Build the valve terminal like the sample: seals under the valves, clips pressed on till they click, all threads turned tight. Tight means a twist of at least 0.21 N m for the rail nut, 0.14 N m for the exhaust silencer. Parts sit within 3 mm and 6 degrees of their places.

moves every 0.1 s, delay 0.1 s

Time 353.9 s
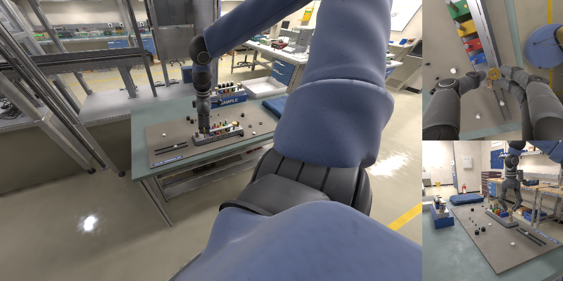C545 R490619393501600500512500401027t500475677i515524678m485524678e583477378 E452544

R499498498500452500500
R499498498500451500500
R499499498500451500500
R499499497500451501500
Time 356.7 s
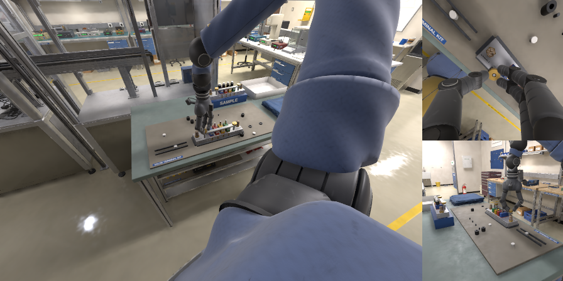C545 R490620392500600500541500591014t500482675i515518677m485519677e573465372 E452544

R499499499500515500500t500502500i500498500m500498500
R499499499500528500500t500501500m500497500
R499500500500540500500t500501500m500496499e505508505
R499500500500547500500
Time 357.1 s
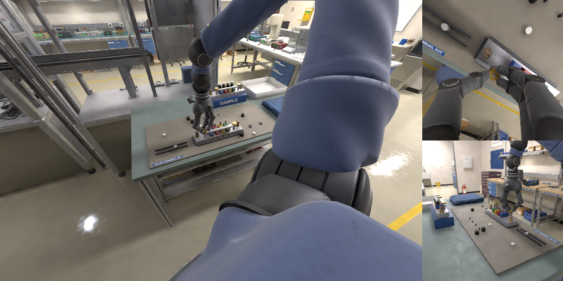C545 R489620392500600500566500575013t500483675i515517677m485519678e574466373 E452544

R499499500500549500500
R499499500500549500500
R500500500501549500500
R500500500501549500500t500502500
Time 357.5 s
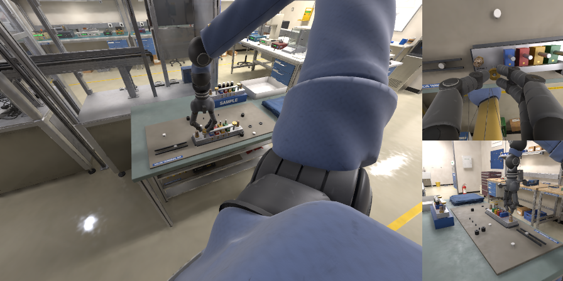C545 R489620392500600500599500514013t500483675i515517677m485519678e576469375 E452544

R500499500500549500500
R500499500500549500500i500499500
R501500500500550500500e506509504
R501500500500550500500
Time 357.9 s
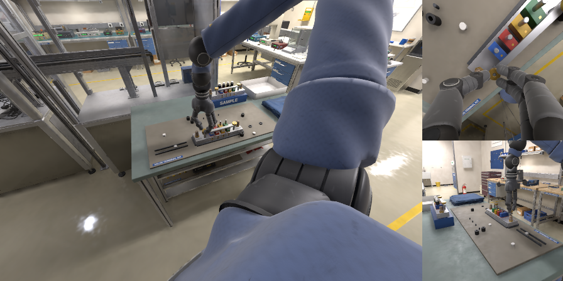C545 R489620393500600500584500446012t500483676i515517677m485518677e579473376 E452544

R501499499501549500500
R501500499501549500500i500498499
R501500499500549500500
R501499499500550500500
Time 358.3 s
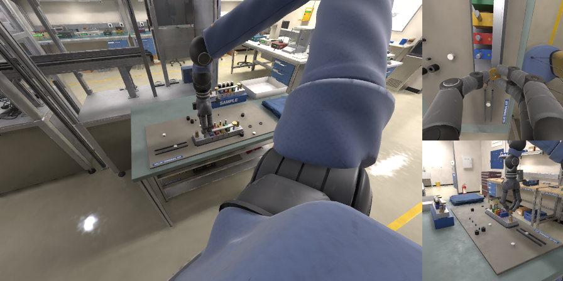C545 R490619393500600500527500404012t500483676i515517677m485518677e581476377 E452544

R501499498500550500500
R502500498500550500500t500502499i500498500m500497500
R501500498500549500500
R501499497500549499500
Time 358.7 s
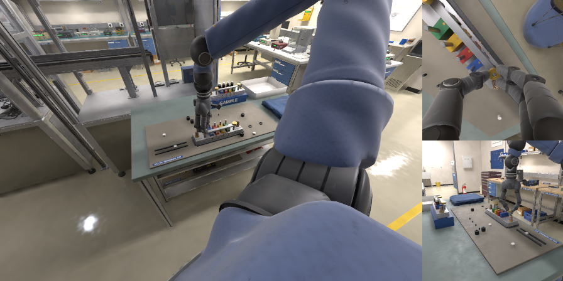C545 R491619393500600500457500410012t500483676i515517677m485518678e585480379 E452544

R501500497500549499500
R501500497500549500500t500503499
R501500497500549500500m500497499
R500500497500550500500
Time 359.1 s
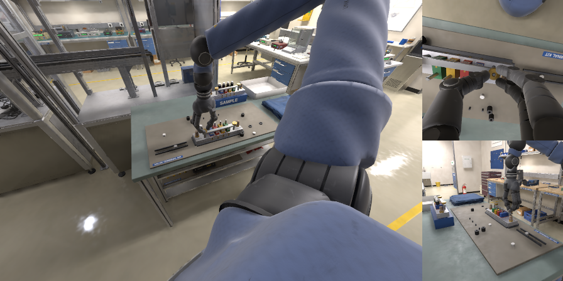C545 R491619393500600500408500460011t500483676i515516677m485517678e586483380 E452544

R500500497500550500500t500502500
R500500497500549500500m500498500
R499500497500548500500
R499500497500545500500t500501500i500499500m500499500
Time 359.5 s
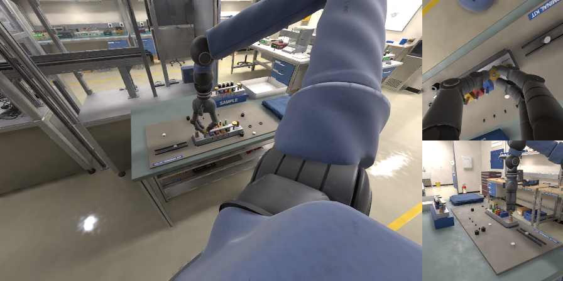C545 R491619392500600500405500531011t500483676i515516677m485517678e588486381 E452544

R499500497500535500500i500501500
R499500498500523500500t500499500
R500500498500511500500m500499500
Ri500501501
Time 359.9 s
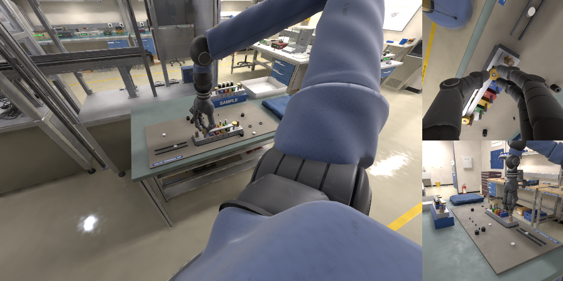C545 R490619392500600500428500569012t500482676i515516677m485517678e588487382 E452544

Rt500501500
Rt500502499
Ri500499500
Rt500501500m500499500
Rt500499500i500501500m500501500
Rt500497500i500502500m500502500
Rt500496500i500504500m500504500
Rt500495500i500505500m500505500
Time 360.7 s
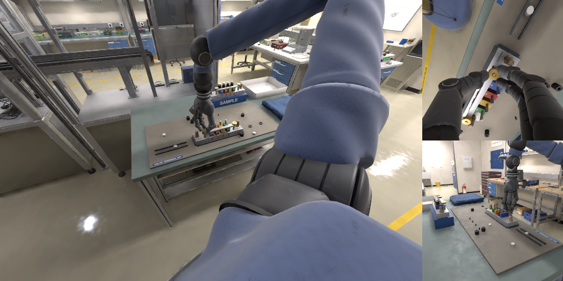C545 R491619392500600500428500570015t500481676i515518678m485519678e589488382 E452544

Rt500495500i500506500m500506500
Rt500496501m500504500
Rm500501500
hold
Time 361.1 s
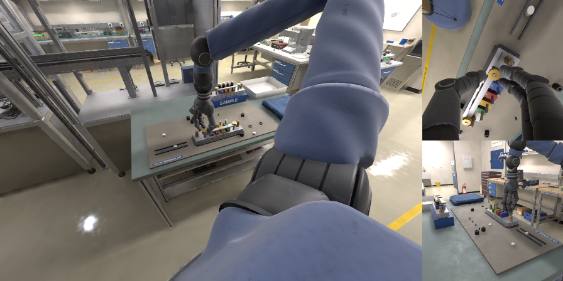C545 R491620392500600500428500569027t500475677i515524678m485525678e589488382 E452544

R500498499
R500497499
R500496499
R500496499500494500500
R500496499500485500500
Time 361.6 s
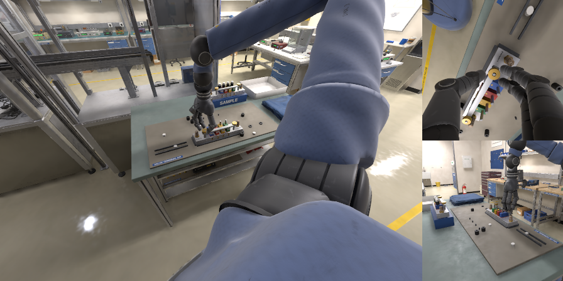C545 R491619392500600500427500569027t500474677i515524678m485524678e589487382 E452544

R500497499500471500500
R500498499500460500500
R501499500500454500500
R500498500501452500500
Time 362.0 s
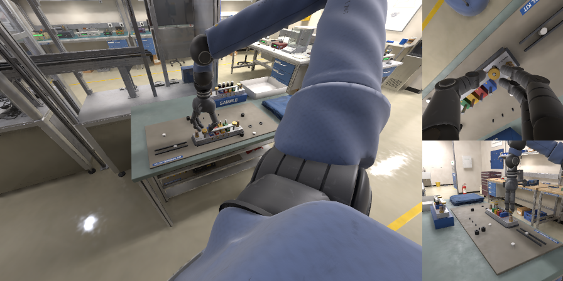C545 R491619392500600499404500529027t500474677i515524678m485524678e588486381 E452544

R500498500501451500500
R500498500500451500500
R500499500500451500500
R499499500500451500500
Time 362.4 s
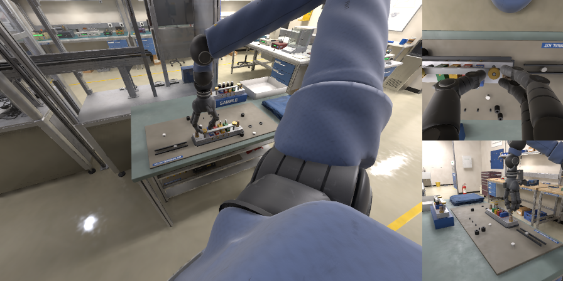C545 R491619393500600500409500459027t500474677i515525678m485524678e587483380 E452544

R499498500500451500500
R499498500500451500500
R499498500500451500500
R499499499500451500500
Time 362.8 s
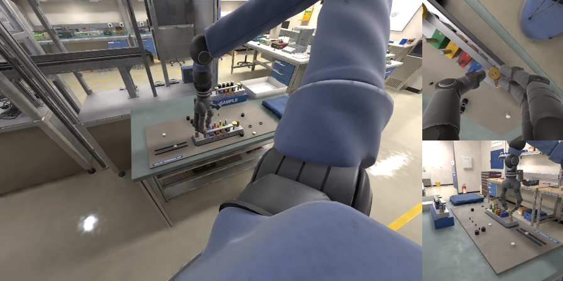C545 R490619393500600500459500409027t500474677i515525678m485524678e585480379 E452544

R498499499500451500500
R498498498500451501500
R498498498500452501500
R499498498500452500500
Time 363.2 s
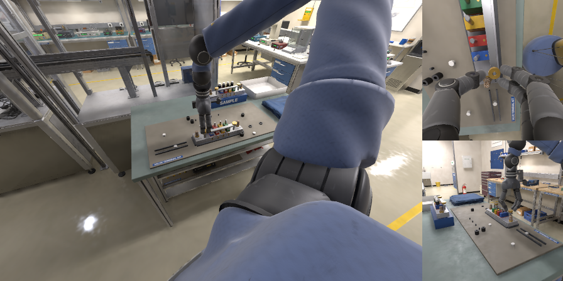C545 R490619393500600500529500404027t500474677i515525678m485524678e582476377 E452544

R499499498500451500500
R499499498500451500500
R499498497500451501500
R499498497500451501500
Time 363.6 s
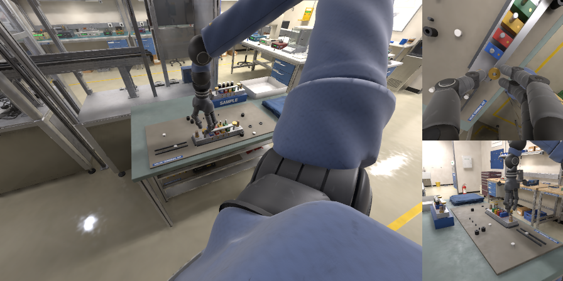C545 R489619393501600500585499447027t500474677i515525678m485524678e579473376 E452544

R500498497500451500500
R500499497501452500500e493492497
R499498497500451501500
R500498497500451500500
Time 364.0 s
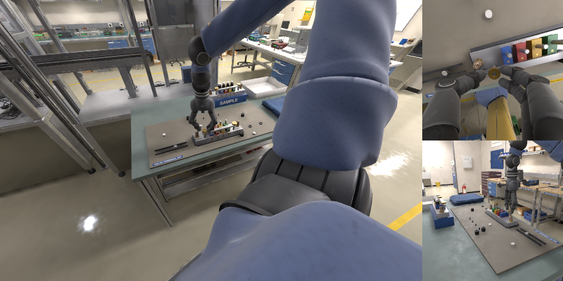C545 R489619392500600500599500516027t500474677i515525678m485524678e577469374 E452544

R501499498500452500500
R501499498500453500500
R501498498500455500500
R501499497500465500500
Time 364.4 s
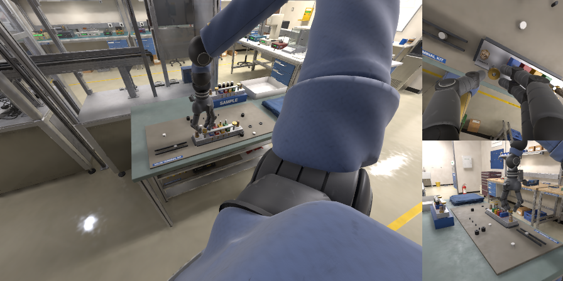C545 R489619392500600500565500576027t500474677i515525678m485524678e574466373 E452544

R501500497500478500500
R501501498500490500500
R500501499
hold
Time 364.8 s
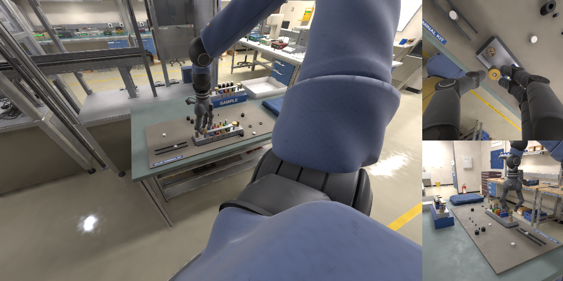C545 R490620391500600500541500591027t500474677i515525678m485524678e573465372 E452544

hold
hold
Rt500506500i500496501m500495500
hold
Rt500506500i500496500m500495500
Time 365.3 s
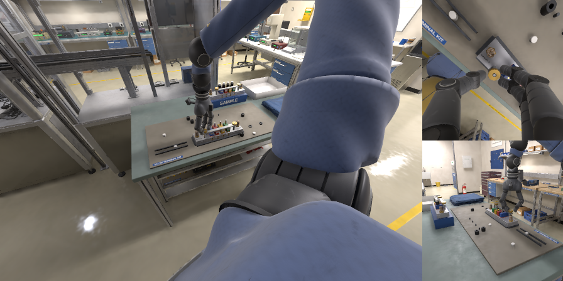C545 R490620392500600500541500591023t500477677i515523678m485522678e573465372 E452544

Rt500501499i500499499m500499499
Rt500503499i500497499m500497499
Rt500505498i500497499m500496498
R500499499500503500500t500504499
R500499499500510500500t500503499i500498499m500496499
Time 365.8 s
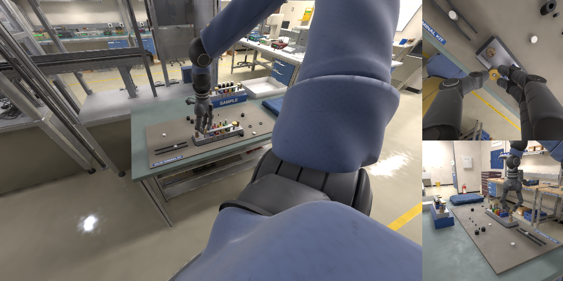C545 R490620392500600500542500591015t500482676i515519677m485520678e573465372 E452544

R499499499500521500500t500503499
R499499499500535500500
R499500500500544500500i500499500
R499500500501548500500e506509505
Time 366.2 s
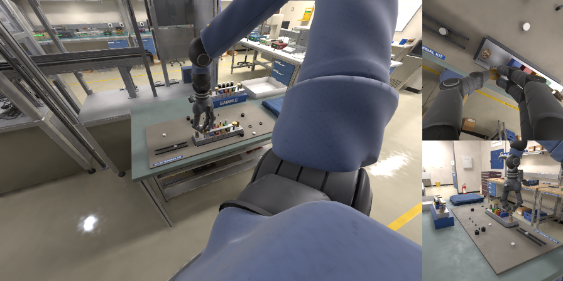C545 R489620392500600500566500575012t500483676i515518677m485518677e574467373 E452544

R499499500501549500500
R499499501501549500500
R500500501500549500500m500497499
R501499500500549500500i500499500
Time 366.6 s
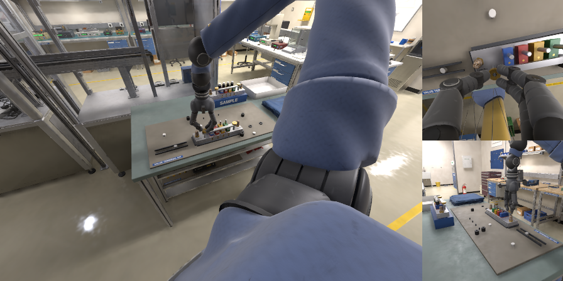C545 R489619392500600500600500505012t500484675i515518677m485518677e576470375 E452544

R501499500500549500500
R501500500501549500500
R501500500501549500500
R501499500500549500500m500498500
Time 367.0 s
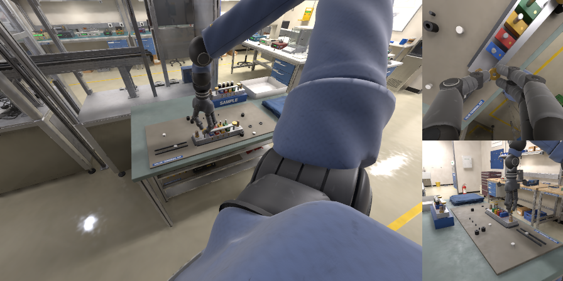C545 R489620393500600500578500438011t500483675i515517677m485518677e580474377 E452544

R501499500500549500500e505508504
R501500499500549499500
R501500498500549499500m500497499
R502500498500549500500
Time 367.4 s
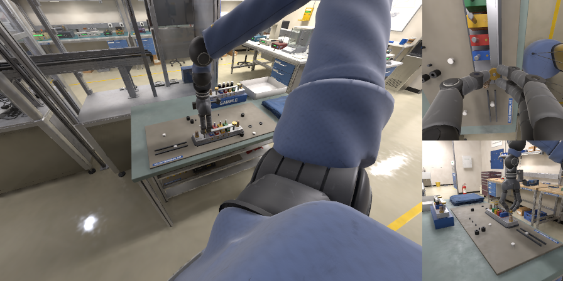C545 R490620393500600500518500402011t500484675i515517677m485518677e581476378 E452544

R502499498501549500500t500502499
R502499498501549500500
R501499497500549500500
R501499497500549500500
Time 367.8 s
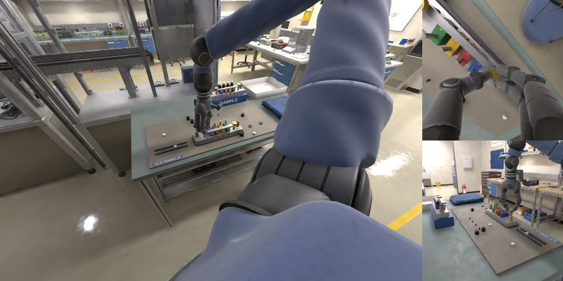C545 R491620393500600500449500414011t500484675i515517677m485518677e585480379 E452544

R501500497500549500500
R500500497500549500500t500502500
R500499497500549500500
R500499497500549500500
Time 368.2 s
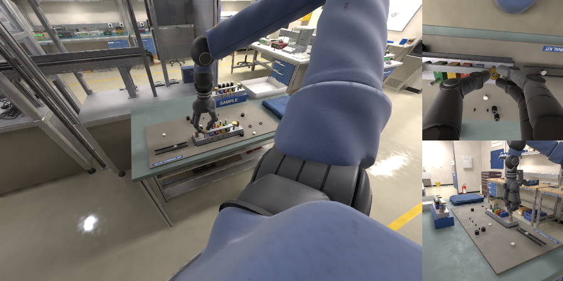C545 R491620393500600500405500470011t500484675i515517677m485517677e587484380 E452544

R499500497500549500500
R499500497500548500500i500499500
R499499497500547500500
R499500497500540500500
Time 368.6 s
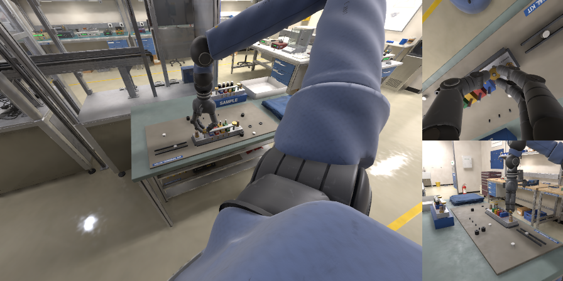C545 R491620392500600500408500539011t500484676i515517677m485517677e588486381 E452544

R499500498500528500500
R499500498500516500500
R499500498500507500500t500503499
Rt500502499m500498500
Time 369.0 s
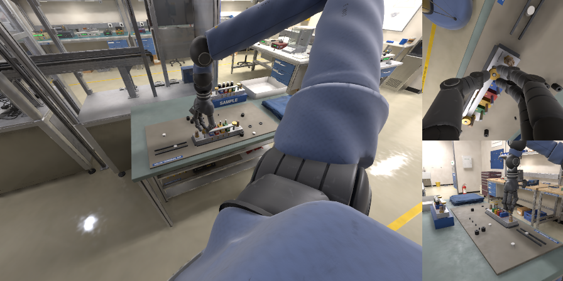C545 R491620392500600500428500570011t500484676i515517677m485517677e588488382 E452544

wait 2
Rt500501500m500499500
Rt500501500m500500499
Rt500499500i500502500m500502500
Rt500497500i500503500m500503500
Rt500496500i500505500m500505500
R500499499t500495500i500505500m500505500
Ri500502500
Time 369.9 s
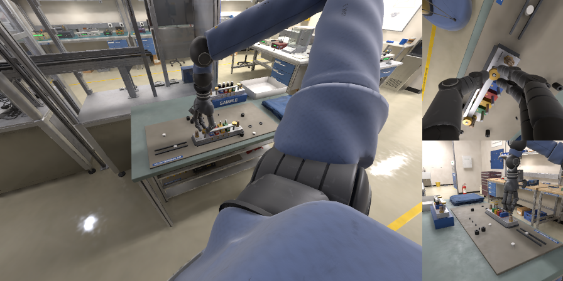C545 R490620392500600500429500570016t500481676i515519677m485520677e588488382 E452544

Rt500497500i500501500m500501500
Rt500497501i500501501m500500501
Ri500502501m500501501
R500498498t500498501
R500496498
